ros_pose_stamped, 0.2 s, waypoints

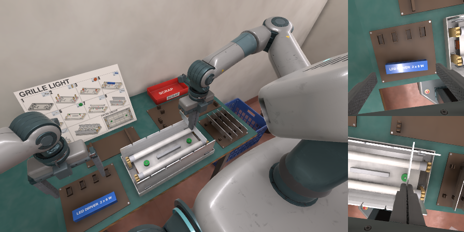R 425 -108 150, 0 1 -100, 4 -100 -1, 1. L 394 344 167, 0 0 -100, 0 -100 0, 128. Base. Camera 54 221 734, 57 -37 -73, -51 -86 3
right_pose: {position: {x: 0.4249, y: -0.1082, z: 0.1499}, orientation: {x: -1.000, y: -0.020, z: 0.000, w: 0.003}}
right_gripper: {position: 0.0009}
left_pose: {position: {x: 0.3943, y: 0.3438, z: 0.1667}, orientation: {x: 1.000, y: 0.000, z: -0.001, w: 0.002}}
left_gripper: {position: 0.1280}
base: {forward: 0.0000, left: 0.0000, turn_left: 0.000}

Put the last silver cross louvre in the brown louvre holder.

right_pose: {position: {x: 0.4278, y: -0.2132, z: 0.1272}, orientation: {x: -1.000, y: -0.016, z: 0.002, w: 0.001}}
right_gripper: {position: 0.0000}
left_pose: {position: {x: 0.3943, y: 0.3440, z: 0.1666}, orientation: {x: 1.000, y: 0.000, z: 0.000, w: 0.001}}
base: {forward: 0.0002, left: 0.0005, turn_left: 0.000}
